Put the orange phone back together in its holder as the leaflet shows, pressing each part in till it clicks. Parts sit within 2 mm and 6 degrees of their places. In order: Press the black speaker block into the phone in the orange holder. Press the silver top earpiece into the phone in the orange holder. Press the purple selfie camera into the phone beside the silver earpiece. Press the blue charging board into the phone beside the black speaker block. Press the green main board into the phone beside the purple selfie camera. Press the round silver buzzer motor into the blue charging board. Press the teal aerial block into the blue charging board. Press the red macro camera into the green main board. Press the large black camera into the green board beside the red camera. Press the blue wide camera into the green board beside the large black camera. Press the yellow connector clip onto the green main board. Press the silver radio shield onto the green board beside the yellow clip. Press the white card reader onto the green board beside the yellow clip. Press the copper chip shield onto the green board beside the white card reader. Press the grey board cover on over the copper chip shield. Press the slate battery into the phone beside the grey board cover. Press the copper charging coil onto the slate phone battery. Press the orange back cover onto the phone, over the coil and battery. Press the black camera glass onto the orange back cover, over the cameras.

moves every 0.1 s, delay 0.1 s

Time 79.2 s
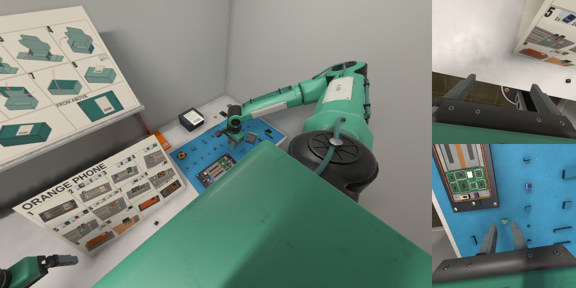C553 R522663367500600500432500573028e603563356 L387637234500600501574499567110e370587142 E458553

hold
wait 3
R500500500
hold
R500499499
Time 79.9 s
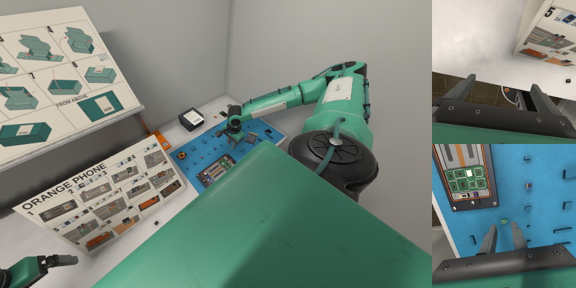C553 R522663367500600499432500573028e603563356 L387637234500600501574499567110e370587142 E458553

hold
R500499499
R500503499
R501510499
R501513499
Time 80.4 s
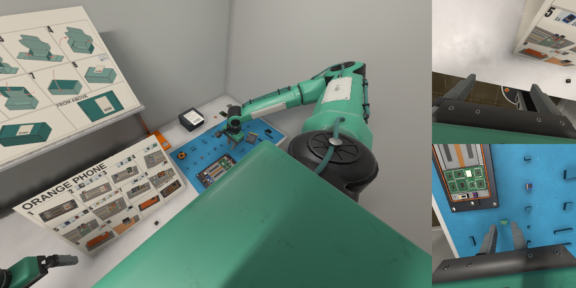C553 R521664367500600499432500573028e602563356 L387637234500600501574499567110e370587142 E458553

R501513499501499500500
R501511499
R501510499
R500507499
